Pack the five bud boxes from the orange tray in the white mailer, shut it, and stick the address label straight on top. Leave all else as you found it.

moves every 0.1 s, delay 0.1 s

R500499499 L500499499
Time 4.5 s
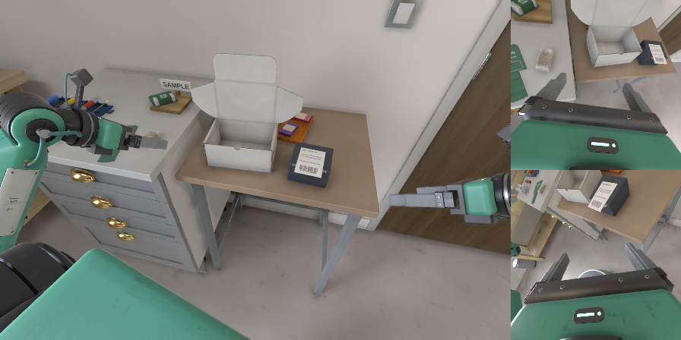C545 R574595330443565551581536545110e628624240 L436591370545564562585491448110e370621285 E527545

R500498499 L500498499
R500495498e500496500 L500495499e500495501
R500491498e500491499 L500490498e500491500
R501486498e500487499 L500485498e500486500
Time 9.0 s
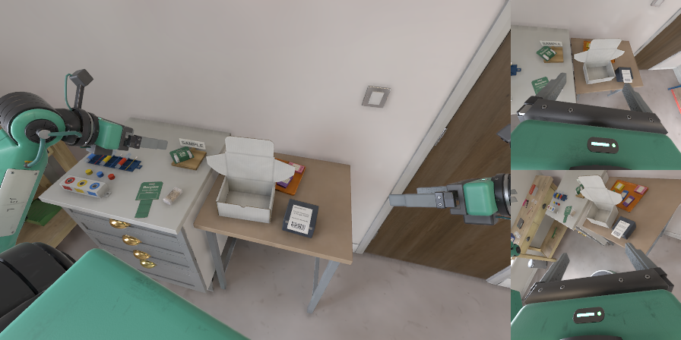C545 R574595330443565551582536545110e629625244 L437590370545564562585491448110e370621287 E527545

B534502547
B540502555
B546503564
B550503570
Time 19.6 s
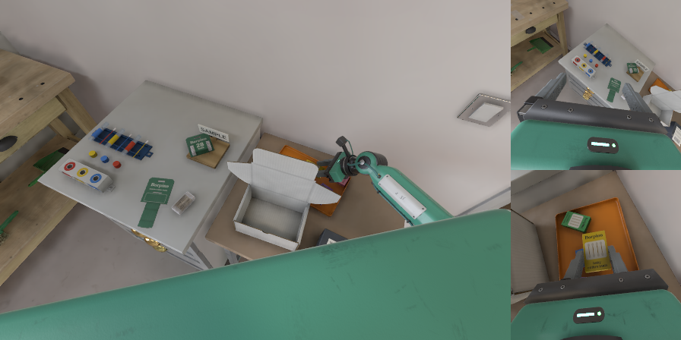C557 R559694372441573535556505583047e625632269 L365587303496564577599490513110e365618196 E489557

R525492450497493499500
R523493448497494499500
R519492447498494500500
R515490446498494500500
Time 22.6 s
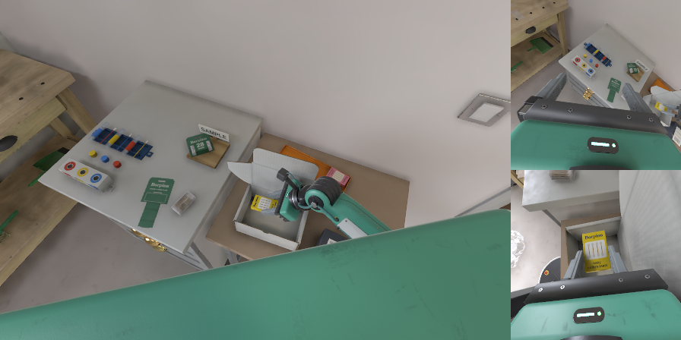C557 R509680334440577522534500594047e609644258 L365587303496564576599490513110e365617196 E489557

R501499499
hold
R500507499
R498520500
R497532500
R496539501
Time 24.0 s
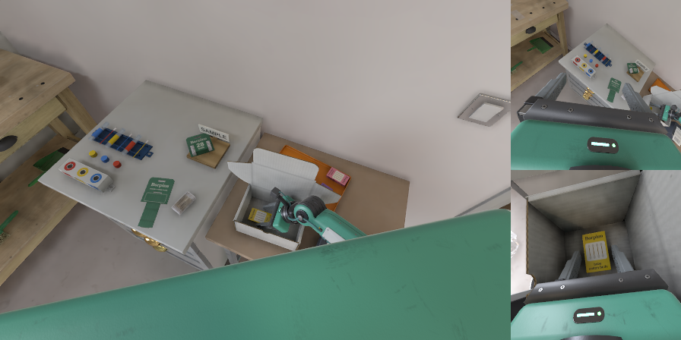C557 R506707335439576521534501594060e603648257 L365587303496564576599490513110e365617196 E489557

hold
hold
R502491499
R504481499
R505468499
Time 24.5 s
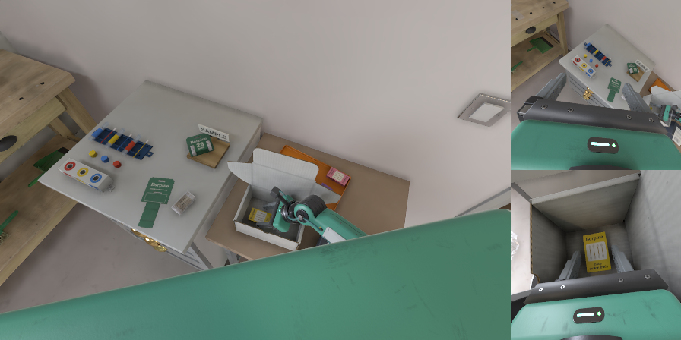C557 R507703335439576522534500594060e604647257 L365587303496564576599490513110e366617196 E489557

R506457497e509495497
R511453494500501500500e513493495
R517456490500502500497
R527467483499502501500
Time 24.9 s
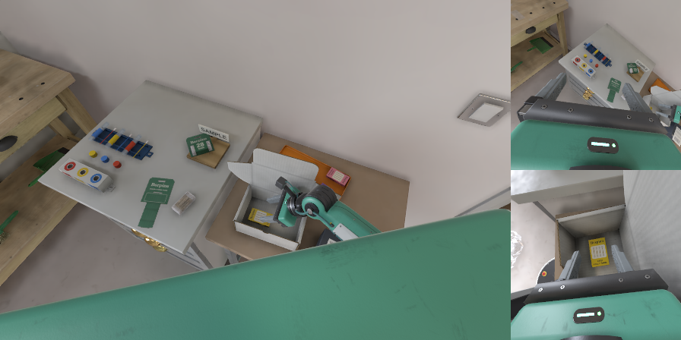C557 R511685332440577523535500594058e610644255 L365587303496564577599490513110e366618196 E489557

R537480477498503501500
R545492474498504502500
R548499474499504502500
R550503476499504502500
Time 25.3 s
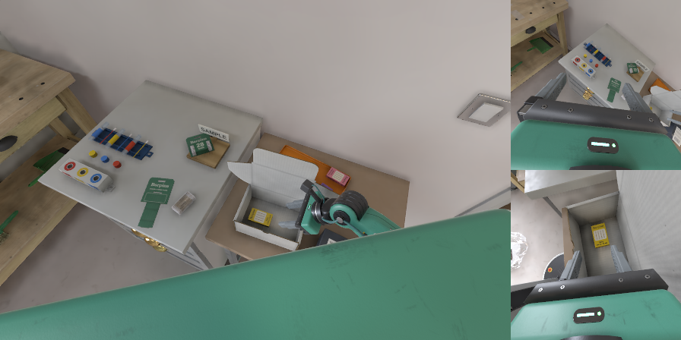C557 R528680322439576524540503592057e627631243 L365587303496564577599490513110e365618196 E489557

R551505480500504502500
R552507487500504502500
R554508494500505502500
R552509505501505502500
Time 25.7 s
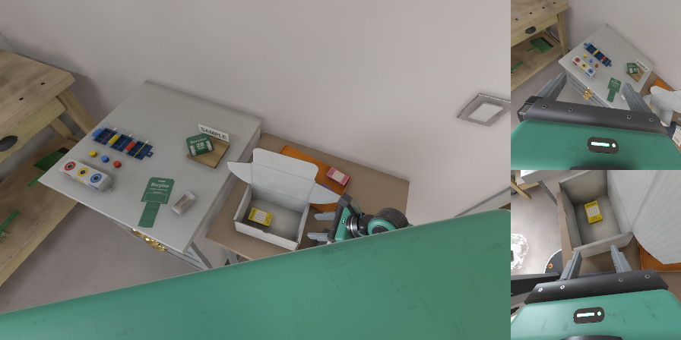C557 R550682317438574527545505589057e643612237 L365587303496564577599490513110e365617196 E489557

R549509515502504502500
R545509527502504502500e515478518
R540509536502504503500e505494515
R533508542503504503500e496510512
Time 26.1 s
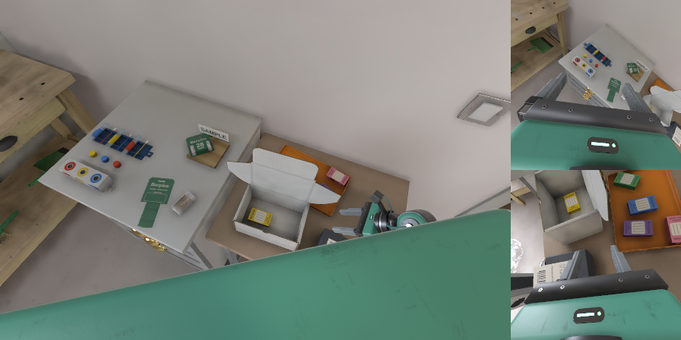C557 R569686327437571533550505586057e649602243 L365587303496564577599490513110e365617196 E489557

R528507546503504503500e490520511
R523507548503504503500e485528513
R519506550504503503500
R516506551504503503500
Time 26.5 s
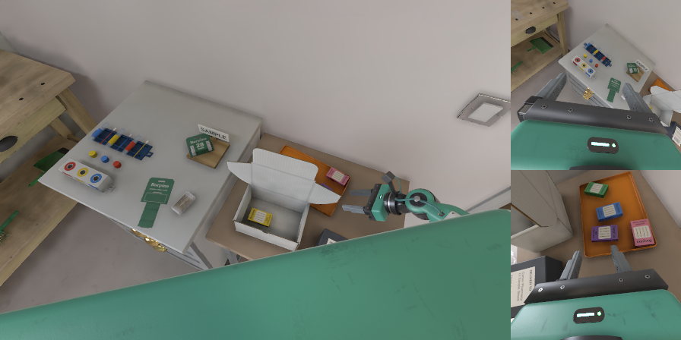C557 R579690348436566539554503584057e643613248 L365587303496564576599490513110e365617196 E489557

R514507553505504504500
R510509551505504504500
R507510545504503503500
R504508534503502502500
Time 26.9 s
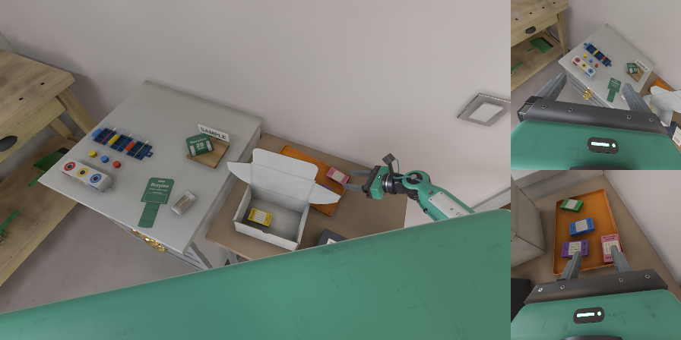C557 R584693370434559546558501581057e633625259 L365587303496564576599491513110e365617196 E489557

R502506522503502501500
R500503510502501501500
R500501502
hold
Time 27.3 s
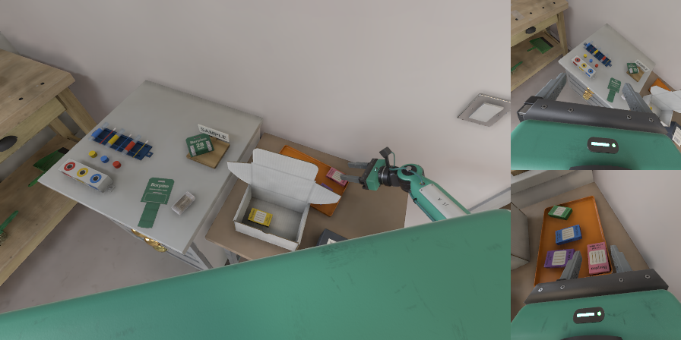C557 R585695376434557549559500581057e629629264 L365587303496564576599490513110e365618196 E489557

hold
hold
hold
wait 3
R496506501
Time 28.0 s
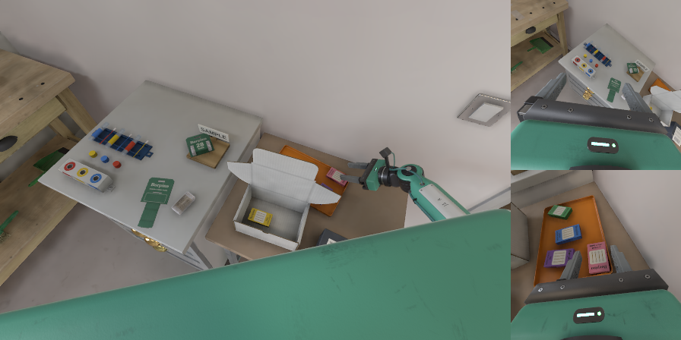C557 R585695376434557549559500581057e629629264 L365587303496564576599490513110e365618196 E489557

R492513503
R491517505
R492518505
R494516503
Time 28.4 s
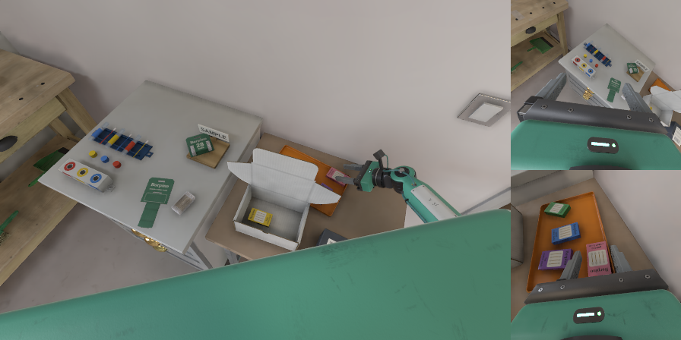C557 R581702378434557549559500581057e624633267 L365587303496564576599490513110e365618196 E489557

R496513501
R498507501
R499502500
hold
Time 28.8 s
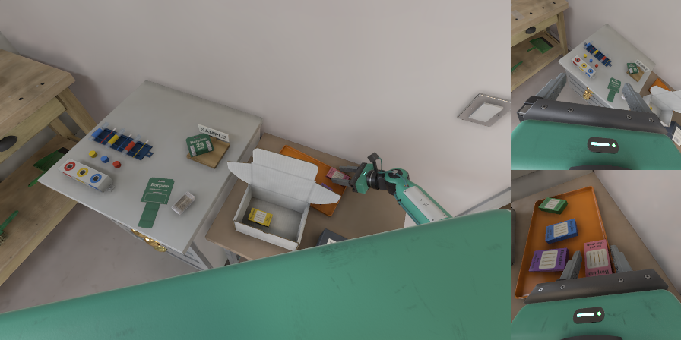C557 R580706379434557549559500581057e621635268 L365587303496564577599490513110e365618196 E489557

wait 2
R501501499499500500497
hold
R501501499500500500497
hold
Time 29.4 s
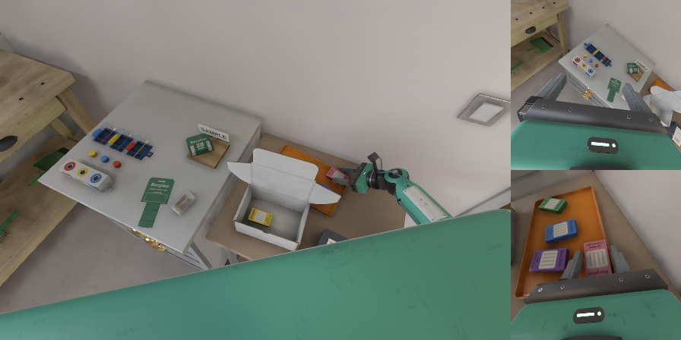C557 R580706379434557549559500581051e621635268 L365587303496564576599490513110e365618196 E489557

R500501498499500500497
hold
R500501499500500500497
hold
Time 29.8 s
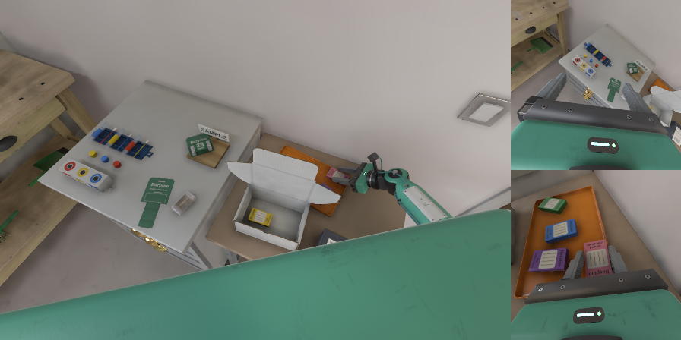C557 R580706379434557549559500581047e621635268 L365587303496564576599490513110e365618196 E489557

hold
hold
R501496498
R501491496499500500500
R500482490499500500500
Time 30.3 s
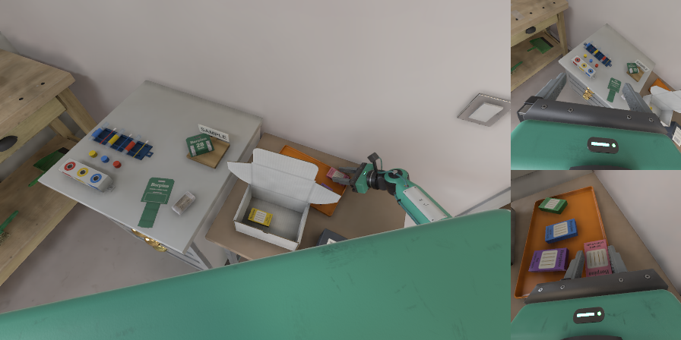C557 R580705379434557549559500580047e623634267 L365587303496564576599490513110e365618196 E489557

R498476481498499501500
R496475467497498501500
R493478456496497502500e523481469
R490482448496497502500
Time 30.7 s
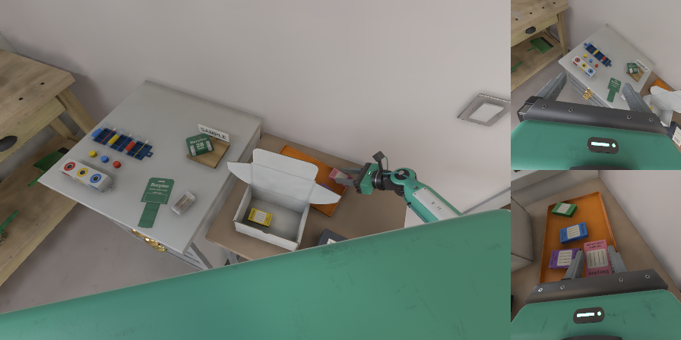C557 R579696368433559545558503581047e632626257 L365587303496564576599491513110e365618195 E489557

R490484446497497502500
R489486445497497501500
R488486446497497501500
R485485447498497501500
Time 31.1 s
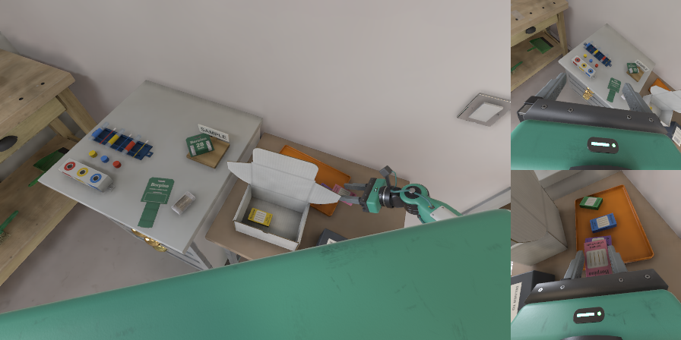C557 R574690346430560540554509583047e641615243 L365587303496564577599490513110e365617196 E489557

R482485449499497501500
R476484453499497501500
R469482459499497501500
R461482469500497500500e508486501
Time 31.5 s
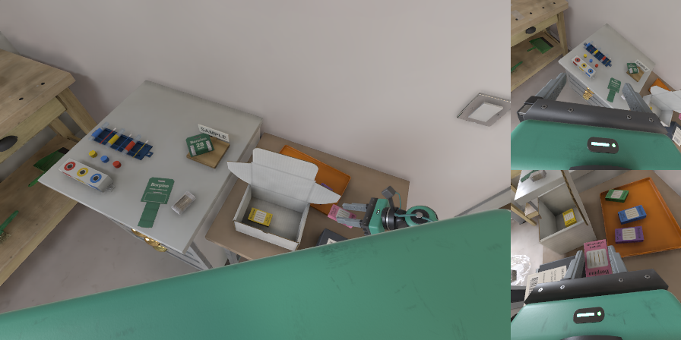C557 R565683325428560535551511585047e646606234 L365587303496564577599490513110e365617196 E489557

R454484480500496499500e504498511
R449486493500496499500e492518513
R448488503501496499500e478536507
R447490511502496499500
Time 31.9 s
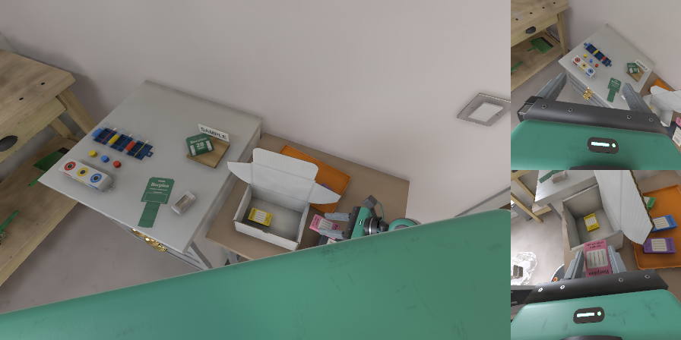C557 R545677318427561532547510588047e642612238 L365587303496564576599491513110e365617196 E489557

R448493515502495498500
R448496520502495497500
R450499523502495497500
R454502523503495497500
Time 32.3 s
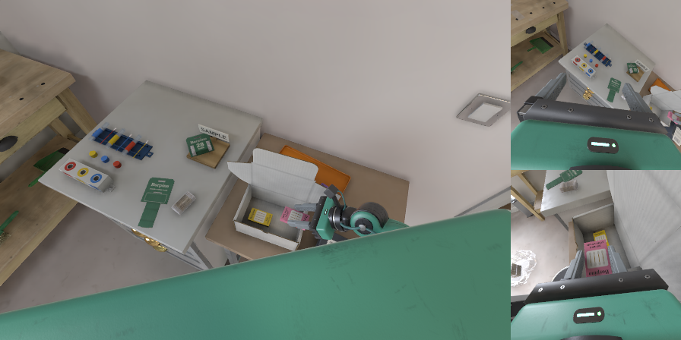C557 R523675326427562529541506591047e625633245 L365587303496564576599490513110e365618196 E489557

R459505521503494497500
R470506516502495498500
R481506510502497498500
R492504504
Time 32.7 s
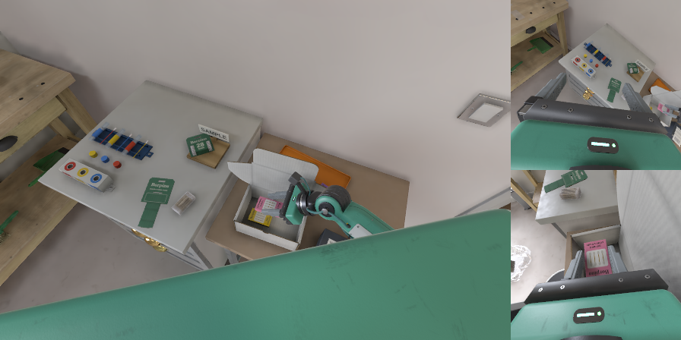C557 R507678334428564526534501594047e613643255 L365588303496564576599490513110e366618195 E489557

hold
hold
hold
hold
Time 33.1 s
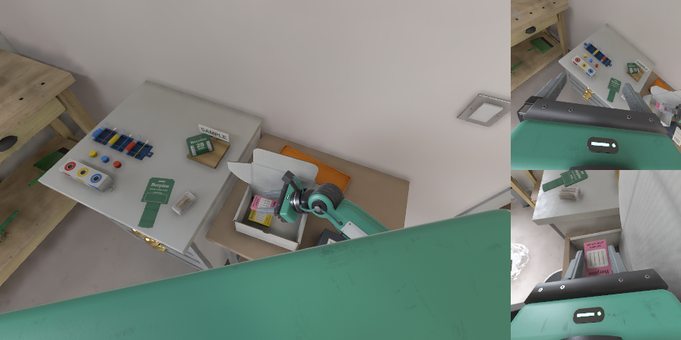C557 R506678335428565526534500594047e612643256 L365587303496564576599490513110e366618196 E489557

hold
hold
R502499499
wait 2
R501500500
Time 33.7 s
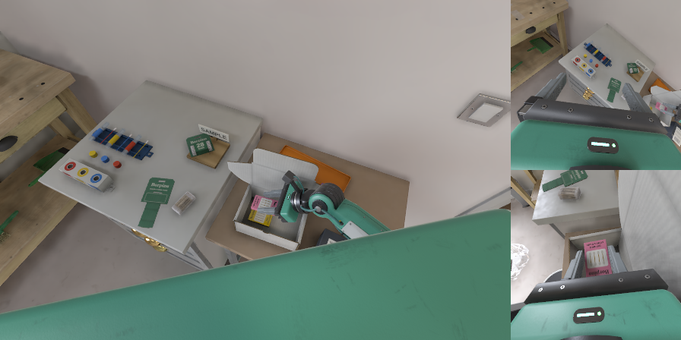C557 R506678335428565526534500594047e612643256 L365587303496564576599490513110e366618196 E489557

hold
R500506500
R499517500
R498528500
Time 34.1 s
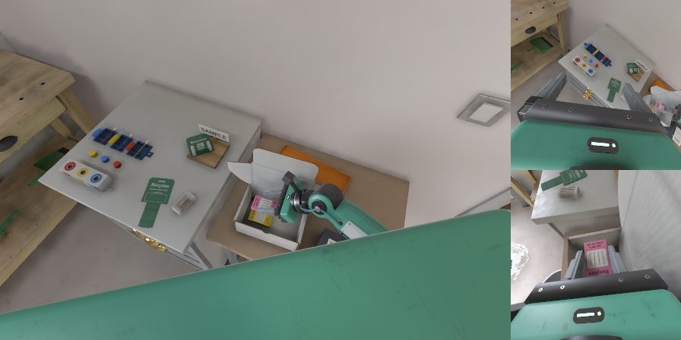C557 R506682335428565526534500594047e611643256 L365587303496564576599490513110e366618196 E489557

R497535500
R496537500
R497534500
R498527500
